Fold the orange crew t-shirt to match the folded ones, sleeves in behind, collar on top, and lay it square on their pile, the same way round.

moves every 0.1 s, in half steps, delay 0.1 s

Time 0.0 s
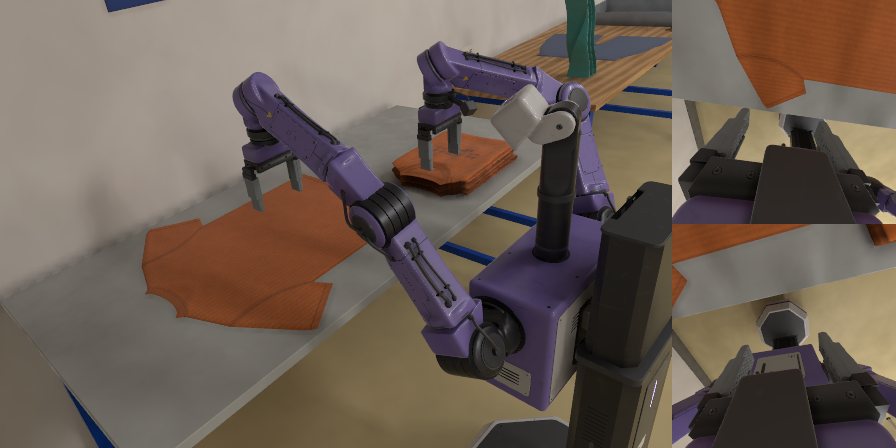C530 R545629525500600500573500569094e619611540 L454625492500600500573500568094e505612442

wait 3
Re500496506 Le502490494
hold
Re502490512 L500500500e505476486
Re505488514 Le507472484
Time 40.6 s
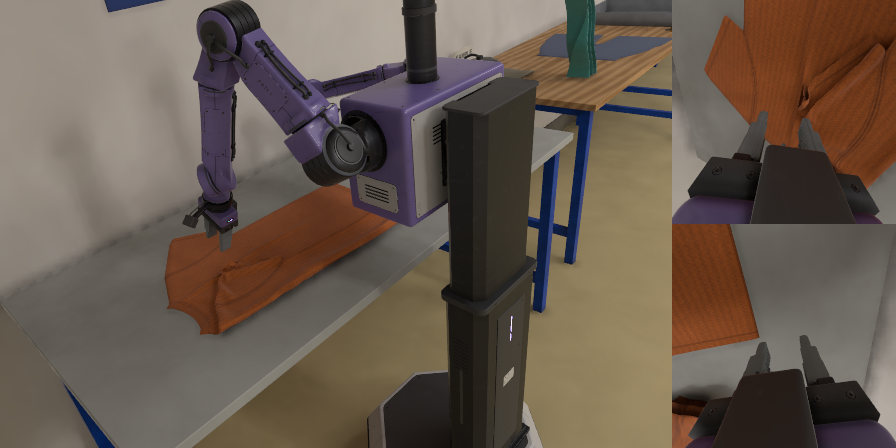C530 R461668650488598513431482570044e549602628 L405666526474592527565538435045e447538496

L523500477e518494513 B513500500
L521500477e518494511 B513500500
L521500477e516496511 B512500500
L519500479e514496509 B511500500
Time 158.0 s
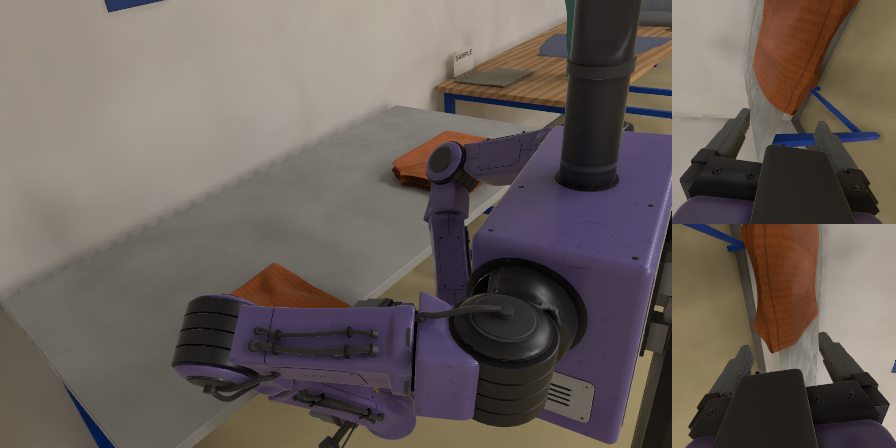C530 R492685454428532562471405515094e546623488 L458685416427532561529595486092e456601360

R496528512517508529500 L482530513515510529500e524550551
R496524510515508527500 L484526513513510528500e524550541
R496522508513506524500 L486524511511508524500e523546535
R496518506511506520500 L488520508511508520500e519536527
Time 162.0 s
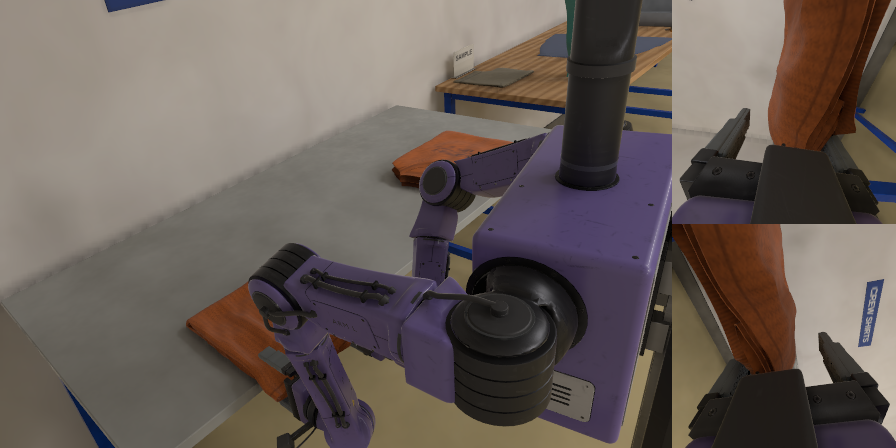C530 R478688470429504570497400503094e541623481 L442688433429504570503600497092e471603386

R504484496 L504484496
R502484498500500500494 L504486498500500500493
R502486498 L502486498
R502490500
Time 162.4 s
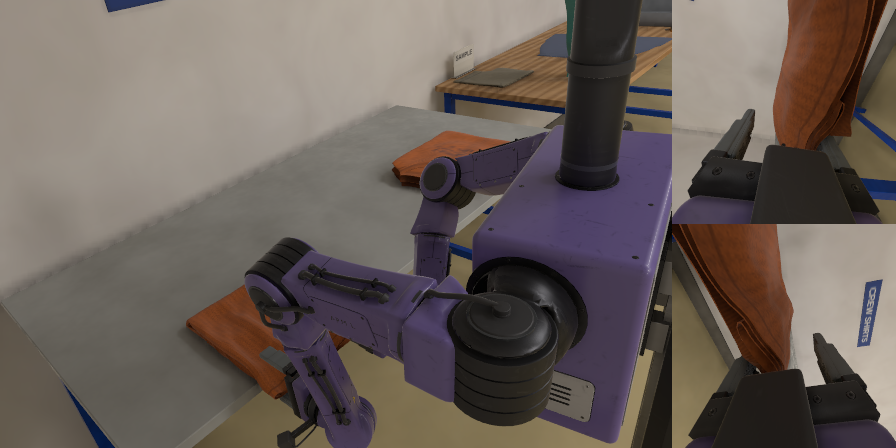C530 R479686469429504570497400503080e541622482 L443686433429504570503600497079e470601386

R502494500 L500494500
hold
L500498500
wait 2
R504500500
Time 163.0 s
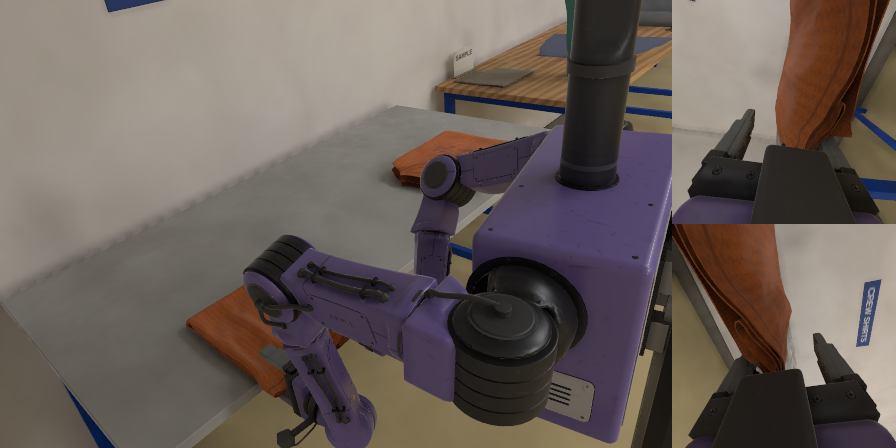C530 R479685469429504570497400503080e541622483 L443685433429504570503600497079e470600386

R506502500
R510502500 L500500498
R512502500500498502500 L500500498500500500496
R512502500
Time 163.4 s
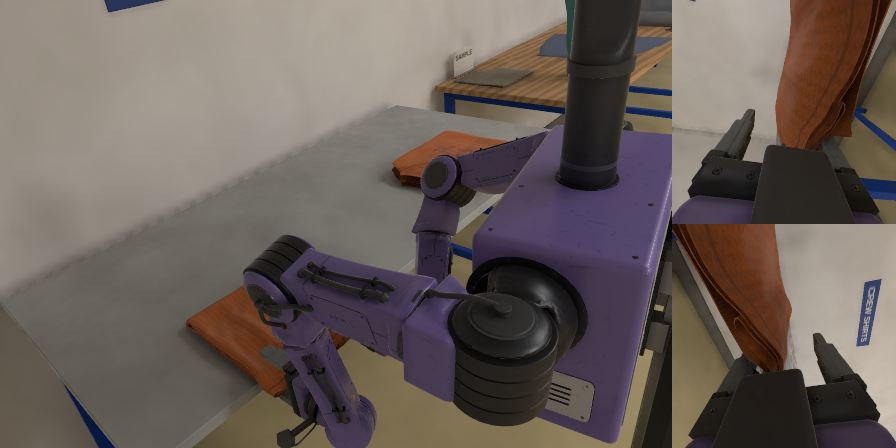C530 R480685469429504570497400503080e542622484 L443685433429504570503600497075e470600386

R510502502502500502495 L500500498500500500495
R506502502
R504502502500500500487 L500502498500500500489
R502504502500500500500 L500504498
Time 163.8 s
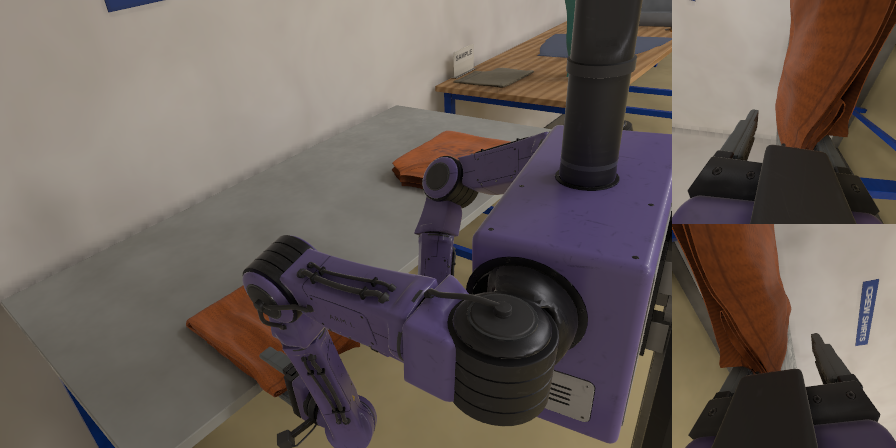C530 R482685470429503570498400502062e543623484 L443685432429504570503600497059e470600386

R502504502500500500483 L500506498500500500485
L500506500
R500502500 L500506500
R500502500
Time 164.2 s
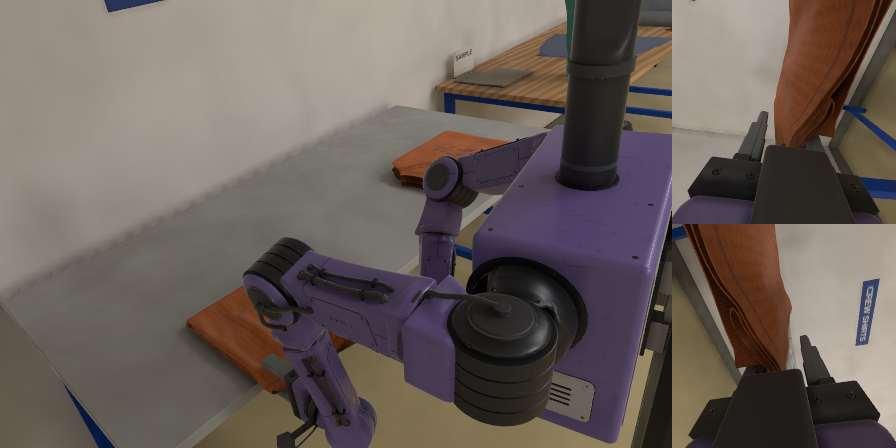C530 R482686470429503570498400502045e543623484 L443686432429504570503600498044e470601386

hold
hold
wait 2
R500502500500500500490 L500502500500500502490
R500506500500500498479 L500506500500500502480
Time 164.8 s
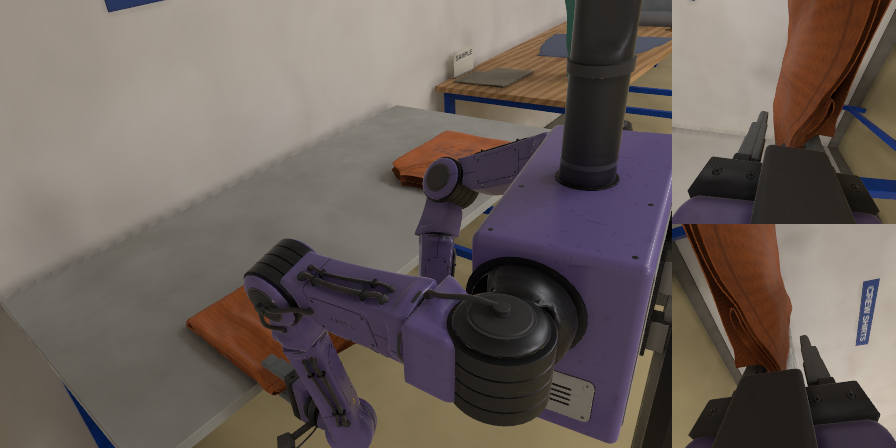C530 R482686470429503570498400502045e543623484 L443686432429504570503600497041e470601386

R500510500 L500510498
R500512500500500498490 L500512498500500500490
R500512500 L500512498
R500510500498500500493 L500512500500500500493
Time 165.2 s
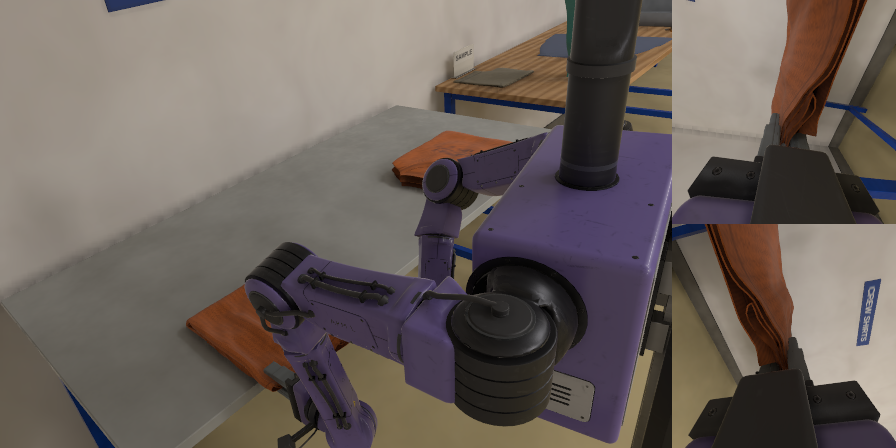C530 R482688470429503570497400502014e543624483 L443687432429503570502600498015e470603386

R500508500498500500493 L500508500500500500493
R500504500500500500495 L500504500500500500495
R500502500500500500495 L500502500500500500495
R500500500500500500495 L500502500500500500495
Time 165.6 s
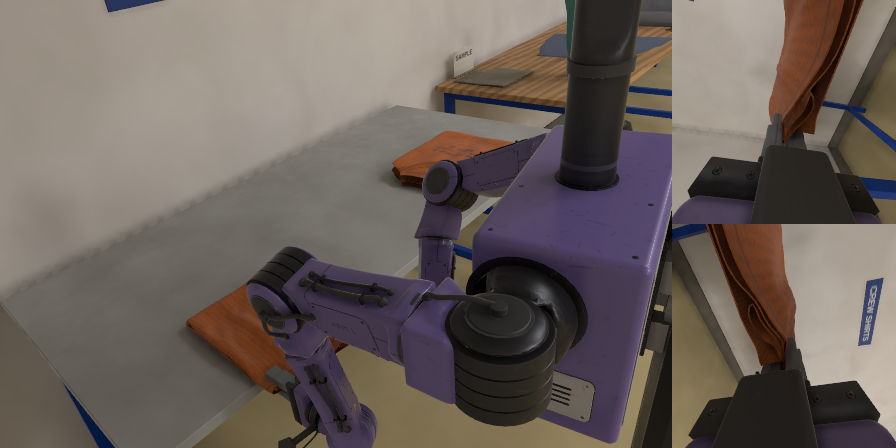C530 R482689470429504570497400503010e542624483 L443689432429503570502600498009e470605386

hold
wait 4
R500494500500500498500 L500492500498500498500
R500486502498500496500 L500486500496500496500
R498478504496502494500 L498476502494500494500
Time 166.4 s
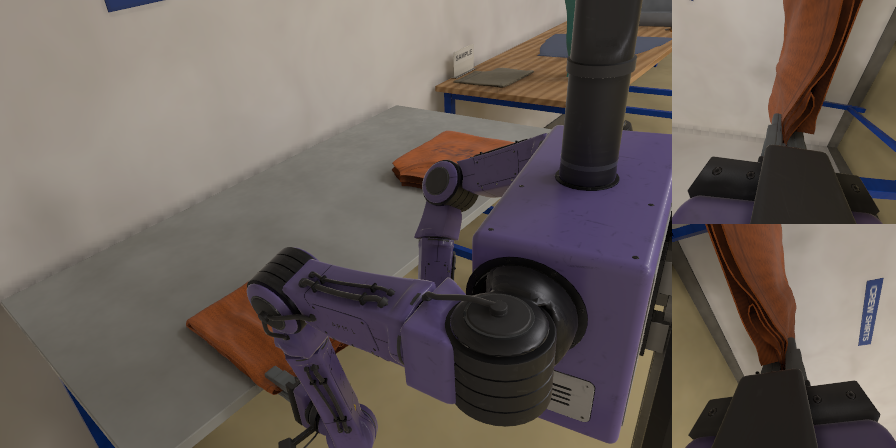C530 R482689470429504570497400503010e542623483 L443689432429504570503600497009e470603386

R498474504494502492500 L498472504494502494500
R496468504492502492500 L498466504492502492500
R496464504492502490500 L498464502492502490500
R496462506492502490500 L496462502490500490500
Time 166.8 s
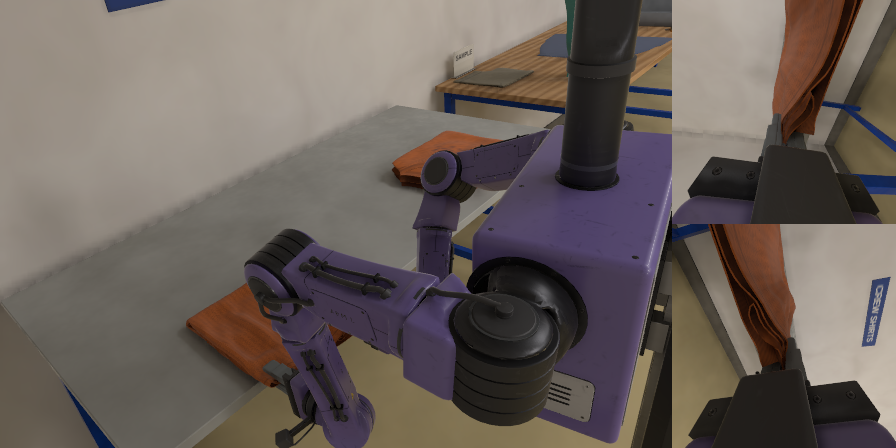C530 R481685470430509570494400506010e542619485 L442685432430509571506600494009e471597387

R496462506490500488500 L496462504490500490500
R496460506488500488500e507446526 L494460506488500488500
R494456506488500486500 L494456506486500487500
R492452508485502485500 L494452506483500485500
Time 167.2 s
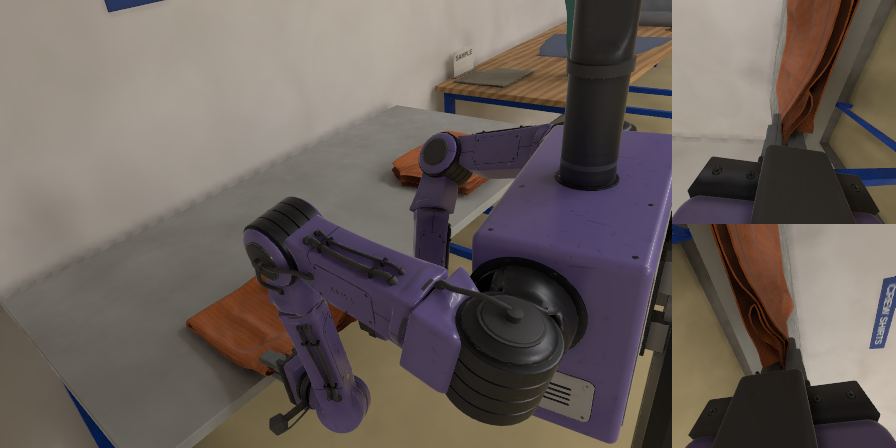C530 R481679471431518570487402512010e542611489 L442678433431517570512599488009e473586388

R492448508483502483500 L494448508481500483500
R492444508481500481500 L492444508481500483500
R492442508479500481500 L490442508479500481500e537400477
R492442508479500481500 L492442508479500481500e527404461
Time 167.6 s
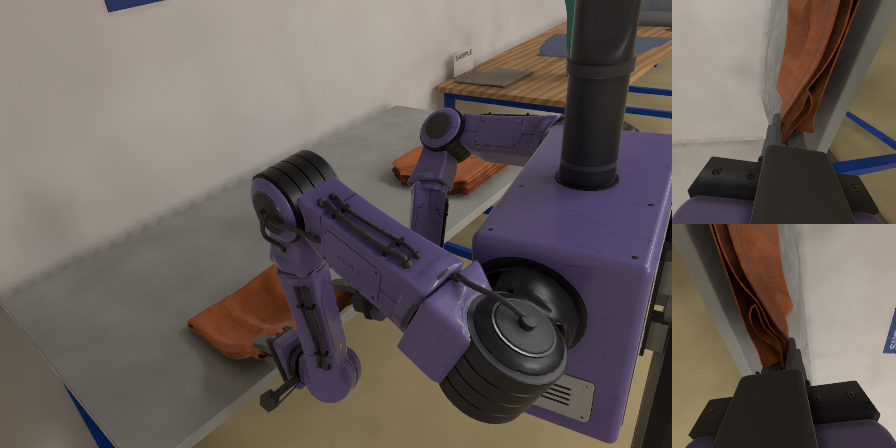C530 R479670473433530568479405521010e544599493 L441670434433530568521595479009e479570388

R492444508479500481500 L492444506479500481500e526410455
R492448506481500481500 L494448506481500481500e524422453
R494452504483500483500 L494452506483500483500e520434451
R494460504485500485500 L496460506485500485500e517448459
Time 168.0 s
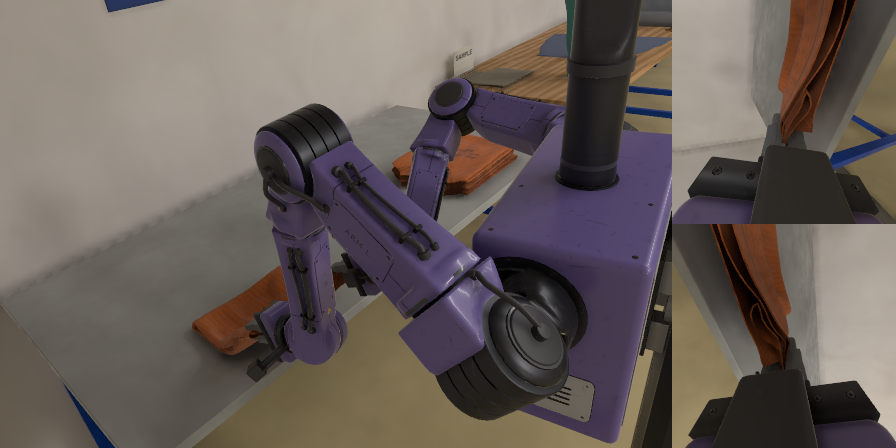C530 R478660474438547563467412533010e551585497 L439660436437546563533589467009e484552380

R496468504490500488500 L496468504488502488500e517460471
R498480504494500492500 L496480502
R500490502496500496500
L498498500498500498500
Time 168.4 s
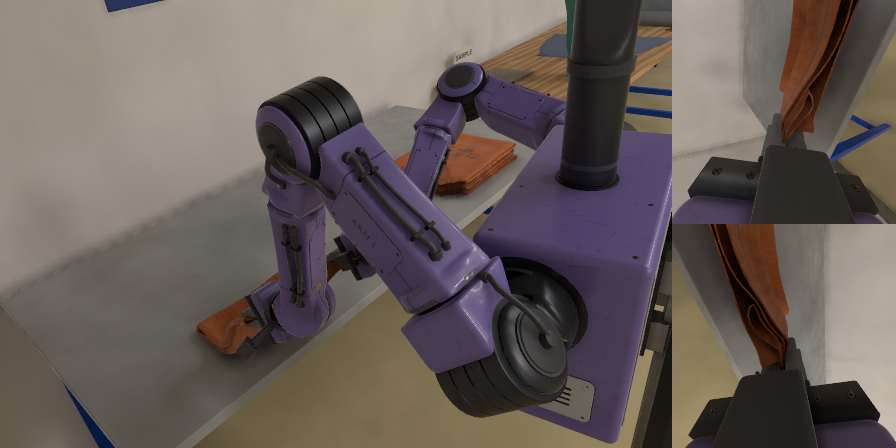C530 R477655475441554560462416538010e553582499 L439655436441554560538584462009e486548376

hold
R500500500
hold
hold
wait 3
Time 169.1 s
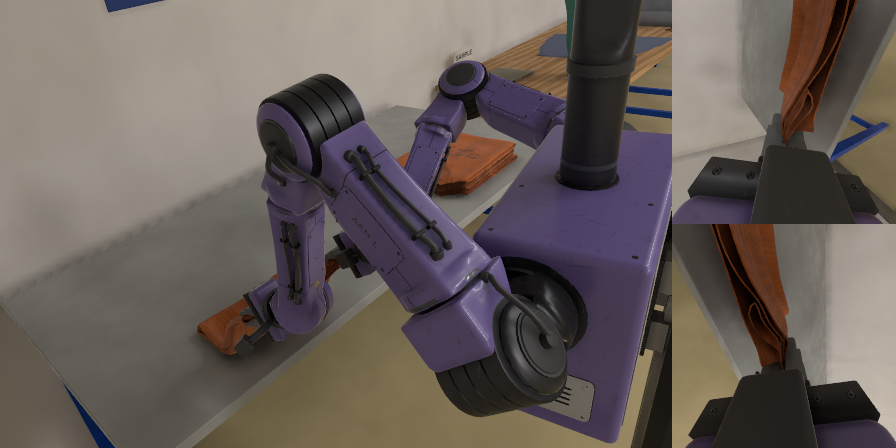C530 R477655475441554560461416538010e554581499 L438655437441554560538584461009e486547376

Le483502483
Le452510456
L502498500e425520429
L500498500e413532413
Le413544407
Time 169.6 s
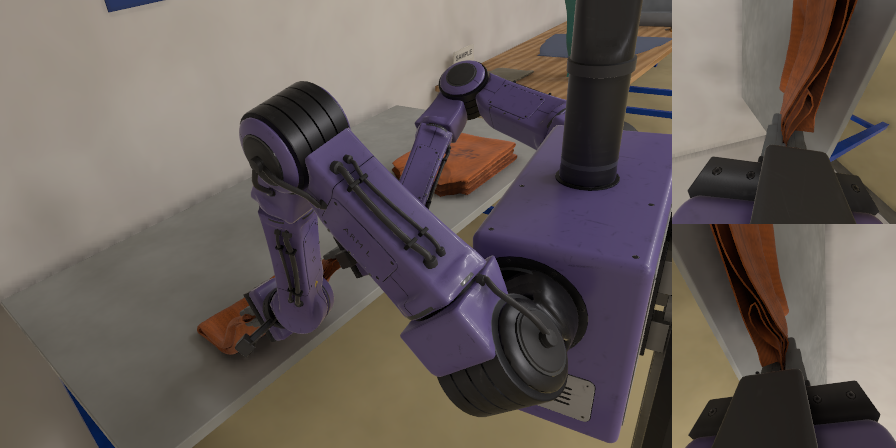C530 R477655475441554560461416538010e554581499 L439655437441554560538584461009e477550367

Le417556405
Le423566407
Le431576408
R500500500 L500500500e437586410
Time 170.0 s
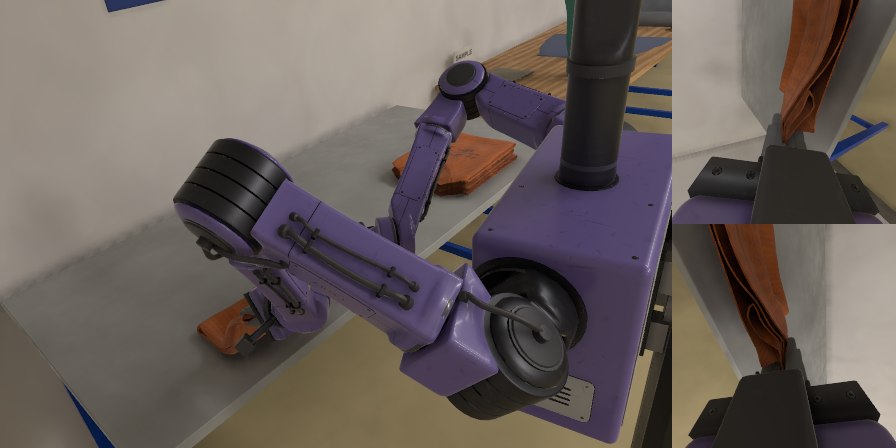C530 R477655475441554560461416538010e554581499 L439655437441555559538584461009e463560351

Le447594414
Le455600418
Le465600425
L498498498
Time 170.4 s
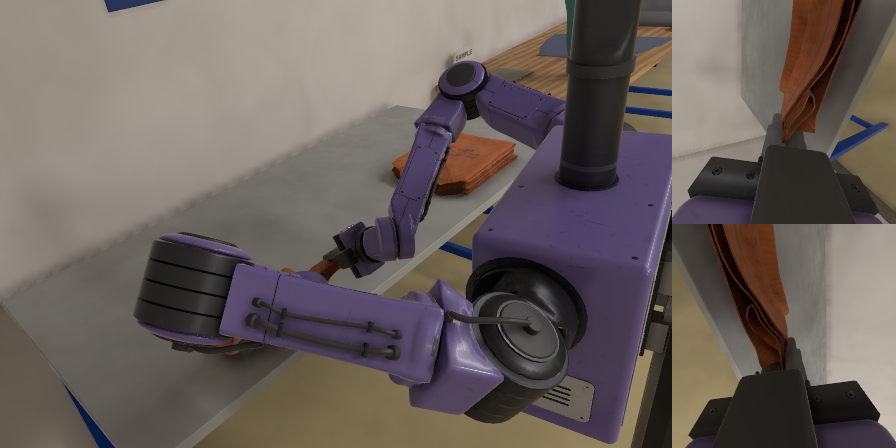C530 R477655475441554560461416538010e554581499 L439655437441555559539583461009e455576338

hold
hold
hold
hold
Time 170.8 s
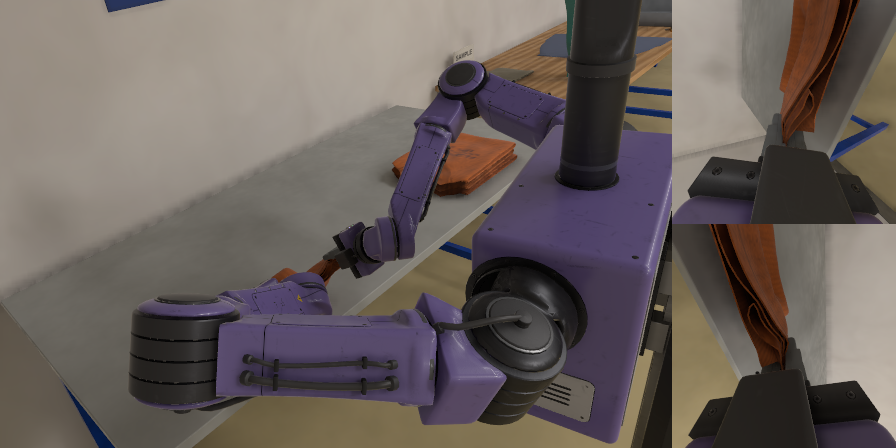C530 R477655475441554560461416538010e554581499 L438655437441555560538584461009e454580335

hold
hold
L500500500500500500500
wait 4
R498488502494500496500 L500488502496500496500
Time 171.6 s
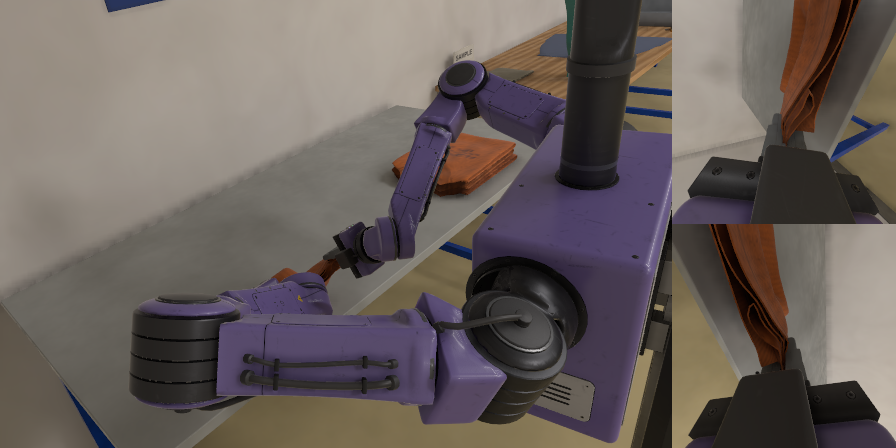C530 R477655475441554560461416538010e554581499 L438655437441554560538584461009e454580335

R496476504490500490500 L496476504490500490500e508474502
R494464508483500485500 L492462508485500485500
R494456510481500481500 L490454510481500481500
R492446512477500477500 L490446512477498477500
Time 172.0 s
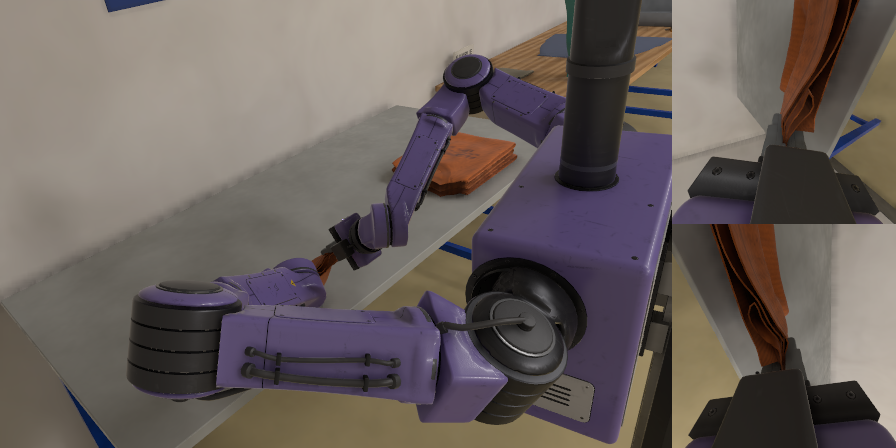C530 R476650476445563556456422544010e558578500 L437650438445562556544578456009e456574335

R490440512475500475500e536472513 L489440514475498475500
R488434512473498473500 L489434514473498475500e529432525
R488432512471498473500 L489430514473498473500e525448521
R488430512471498475500 L492430512473498473500
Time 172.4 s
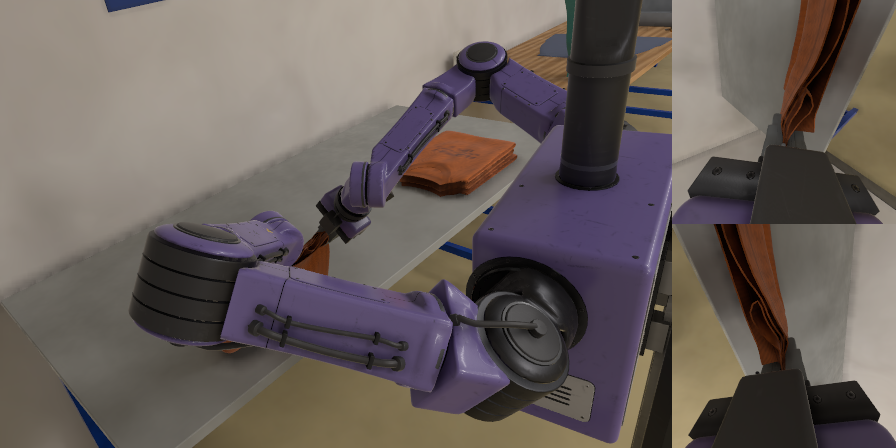C530 R474640479456577545445437554010e563573502 L435640440454577545554564446009e460563339

R490432510473498475500 L494432510475500473500
R492434510475498475500 L498436506475500475500
R492438510477498477500 L502440504477498475500
R494440510479498479500 L506442502479498477500
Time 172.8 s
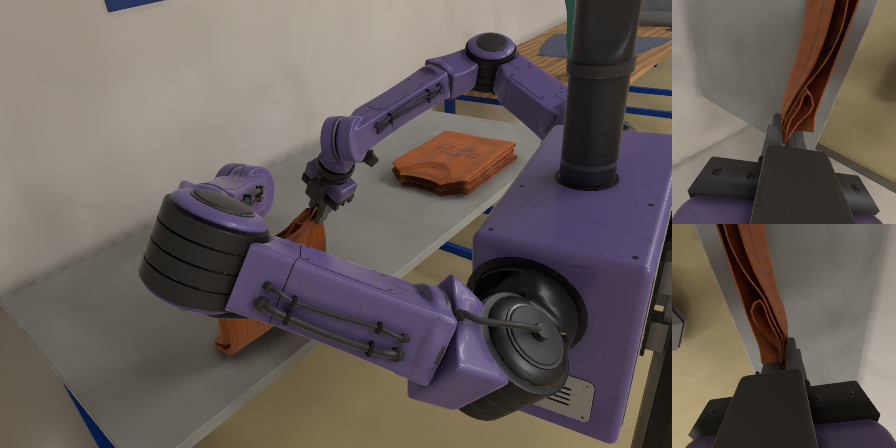C530 R473629480467589532436454562010e565569501 L434629441466588533563547438009e463558343

R496444512481496481500e496490494 L510444500481496479500
R499444514481494481500e494494494 L514444499483494481500
R501444516483492481500 L518444499483492481500
R503446516483490481500 L522444501483490481500
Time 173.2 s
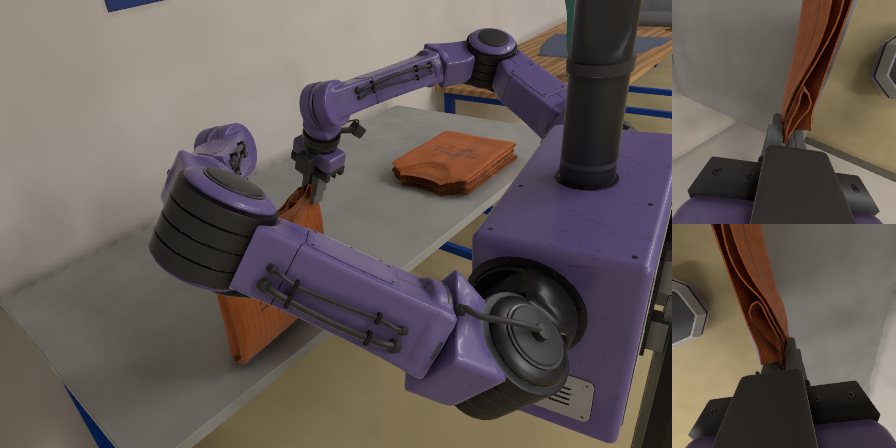C530 R472619483477595521430468564010e564567500 L436619441476594523570533436009e465556347

R505446518485488483500 L524446501483488481500
R507450518485486485500 L526448501485486483500
R507452518487486484500 L528452501487484484500
R509458516489484486500 L528460501490484488500
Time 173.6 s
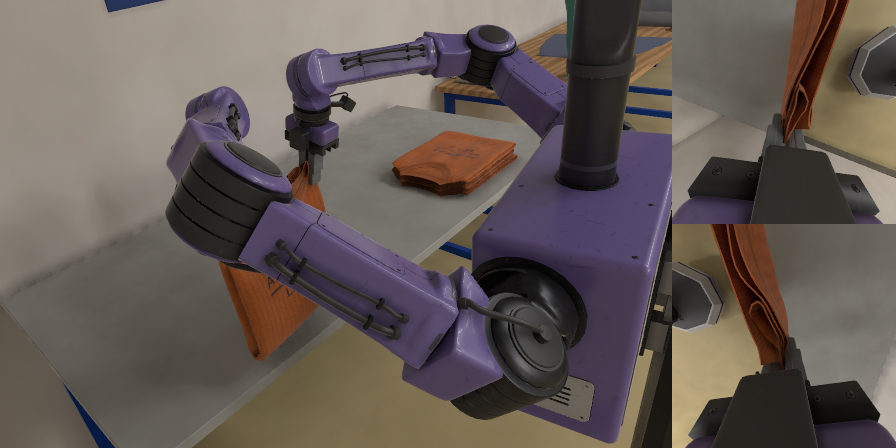C530 R473611486484598512423480561010e563565498 L440610442485598513577520439009e469552353

R511464514492484488500 L528466503492484490500
R512472512494484492500 L530472503494484490500e515490517
R514476511496484492500 L532474503494484492500e514490513
R516478513498484494500 L538478501496484492500
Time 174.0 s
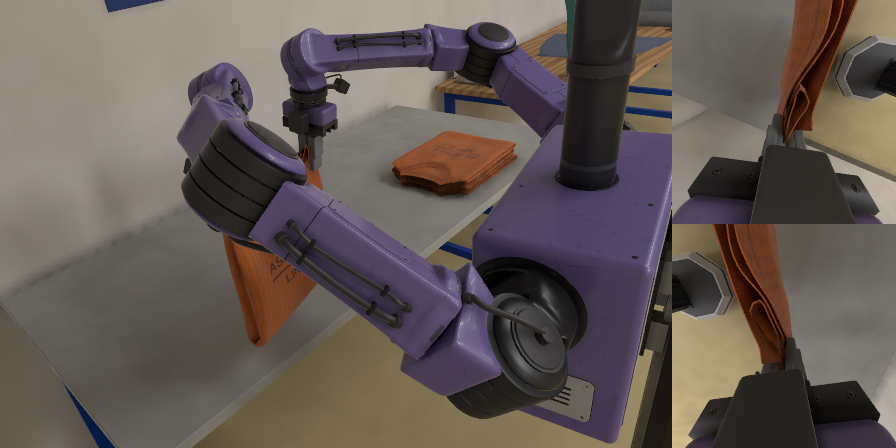C530 R475606488489599507417487555010e563564498 L444606442488599508582514445009e471550356

R518478513498482494500 L542480500496482494500
R520480513498480494500e508504506 L548482498498480494500
R520482513498478494500e506506506 L552482496498480494500
R520484511498478494500 L556482496498478492500
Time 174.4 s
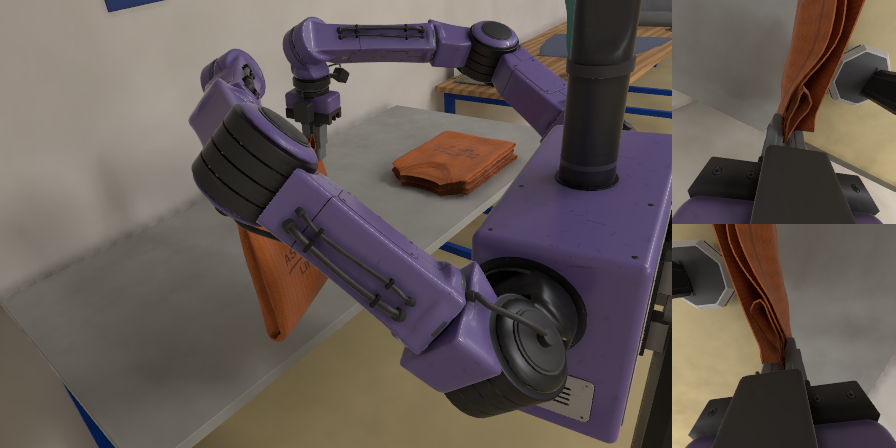C530 R478602490492600504411491545010e564564498 L453602442491599505589510455009e475547357

R520484513498478494500 L558482496498478492500
R522484513498478492500 L562484496498476492500
R522484513498476492500 L564486494498476494500
R522486511498476494500 L566486494498476494500
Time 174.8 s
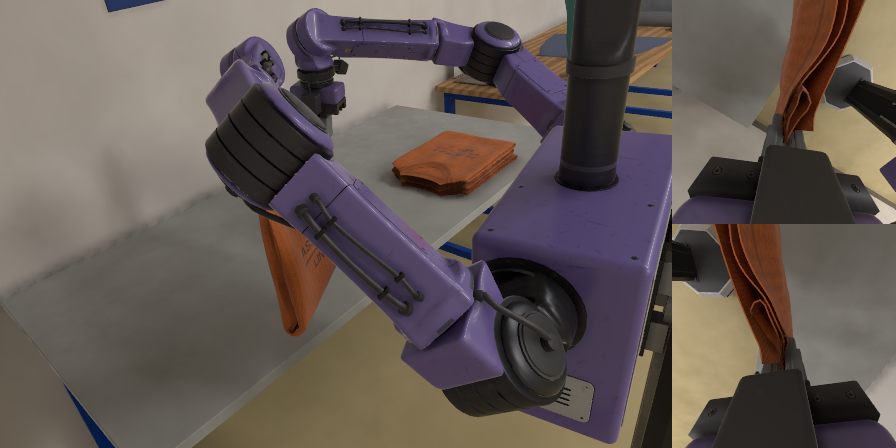C530 R481600492494600502406494534010e565565499 L461599442494600503594507466009e478544357

R520486511498476494500 L566488494498476494500
R520488509500476496500 L568488496498476494500
R520490509500476494500 L568490496498476494500e524480495
R518492507500476496500 L566490496500476494500
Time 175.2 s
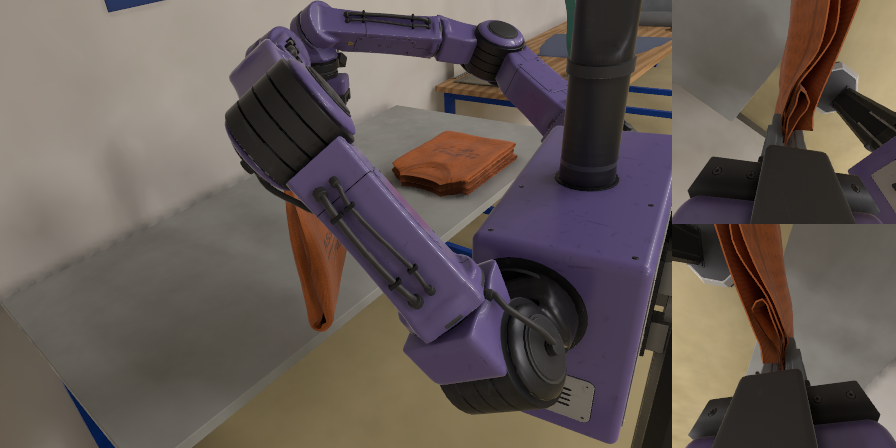C530 R485597494497600501402497519010e567564500 L474597441496600501598504481009e485538357

R516492507500476496500 L564492496500476494500
R514494503498476496500 L562494498500476494500
R512494502498476496500 L560496498498476496500
R512496500498476496500e500508504 L560496500498476496500
